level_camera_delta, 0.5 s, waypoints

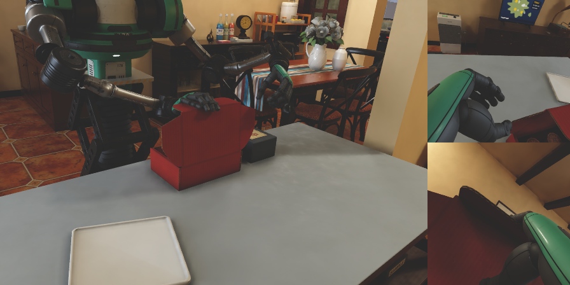R 6 317 933, 57 40 -72, 25 -91 -32, 80, tips 15 -1 124, 21 94 125, 4 95 125, -13 95 121, -27 95 107. L 176 270 1040, -60 64 -47, -62 0 79, 32, tips 15 -23 124, 21 -70 125, 4 -70 125, -12 -71 122, -27 -73 109. Base. Camera 503, 2 38 92, 100 -6 0

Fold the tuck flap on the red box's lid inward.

R500467500513500508501t500500500i500500500r500500500l500501500 L500500500500500500501t500500500i500500500m500500500r500500500l500499500 B500500500
